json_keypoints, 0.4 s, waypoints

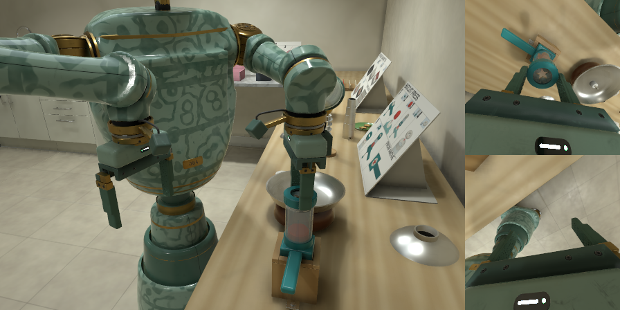R 389 -217 1018, 0 -1 -100, 37 -93 1, 110. L 525 26 1015, -1 0 -100, -85 52 1, 58. Base. Camera 899 -362 1318, -77 50 -39, 56 83 -4
{"right": {"points": [389.2, -216.3, 1138.0, 364.9, -157.1, 1017.5, 413.3, -277.8, 1018.6]}, "left": {"points": [525.5, 25.6, 1134.6, 491.4, 46.4, 1014.9, 558.2, 5.6, 1014.3]}, "base": [0.0, 0.0, 0.000]}

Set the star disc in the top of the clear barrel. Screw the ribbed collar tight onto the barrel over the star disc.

{"right": {"points": [389.3, -216.3, 1137.8, 365.1, -157.0, 1017.3, 413.4, -277.7, 1018.4]}, "left": {"points": [526.1, 24.2, 1133.9, 521.1, 58.8, 1014.1, 530.0, -9.1, 1013.6]}}
